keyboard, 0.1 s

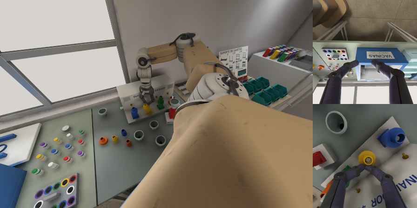R -58 502 501, 0 100 0, -94 0 34, 0, tips 0 -7 145, 0 5 147. L -528 388 -224, -21 91 36, -87 0 -50, 30, tips 0 24 146, 0 -23 146. Base. Head -61 45. Camera 611, 0 71 70, 100 0 0

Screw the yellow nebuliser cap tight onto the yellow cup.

R> e6 thumb 0 6 -5 index 0 -14 -8
